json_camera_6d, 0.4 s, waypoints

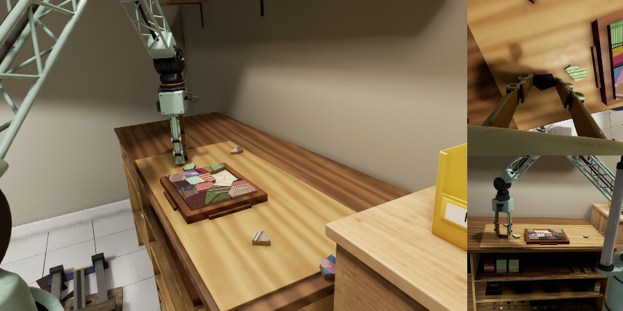R -197 -4 1222, 7 94 33, 1 33 -94, 68. Base. Camera 1230, -7 -94 -33
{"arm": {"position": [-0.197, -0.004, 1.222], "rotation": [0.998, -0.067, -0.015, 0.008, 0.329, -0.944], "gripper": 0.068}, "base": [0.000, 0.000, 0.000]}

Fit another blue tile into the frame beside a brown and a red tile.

{"arm": {"position": [-0.197, -0.015, 1.218], "rotation": [0.998, -0.068, -0.016, 0.007, 0.330, -0.944], "gripper": 0.058}, "base": [0.000, 0.000, 0.000]}
